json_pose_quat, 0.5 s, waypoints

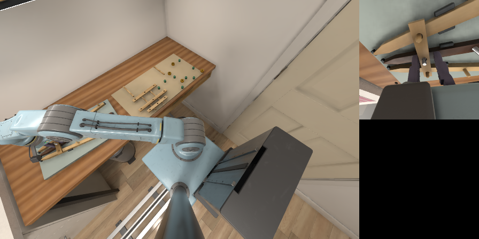R 568 485 921, 0 0 -100, -13 -99 0, 27. Base. Camera -17 140 1546, 30 -32 -90, -72 -69 0
{"arm": {"position": [0.568, 0.485, 0.921], "rotation": [0.002, 0.998, -0.066, 0.002], "gripper": 0.027}, "base": [0.000, 0.000, 0.000]}

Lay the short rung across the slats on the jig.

{"arm": {"position": [0.569, 0.488, 0.940]}}
